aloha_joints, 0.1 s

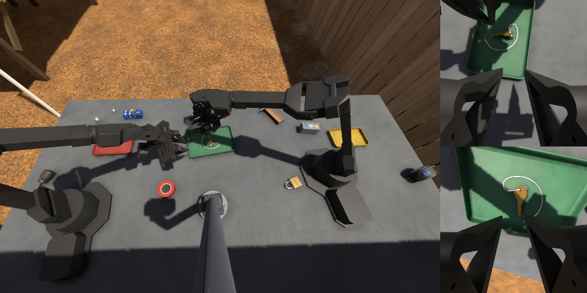R joints 65 34 72 -6 77 50, 291 -30 920, 7 -8 -99, -27 96 -10, 30. L joints 63 3 124 24 21 139, 226 76 936, 12 -56 -82, -99 -13 -6, 30. Camera -96 -10 1509, 46 -7 -88, -16 -99 0
[1.103, 0.053, 2.168, 0.423, 0.360, 2.433, 0.45, 1.128, 0.592, 1.252, -0.105, 1.345, 0.878, 0.45]

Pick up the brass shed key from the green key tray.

[1.105, 0.060, 2.167, 0.425, 0.353, 2.433, 0.45, 1.130, 0.604, 1.251, -0.106, 1.341, 0.878, 0.45]
